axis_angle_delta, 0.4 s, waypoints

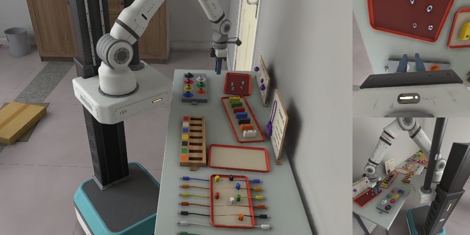R 66 531 83, 0 -1 -100, 88 -47 1, 20. Base. Camera 1222 -523 846, -68 47 -56, 57 82 0

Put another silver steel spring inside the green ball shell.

position: 6.8 9.9 -1.7; rotation: 0.91 -0.42 -0.01 0.4
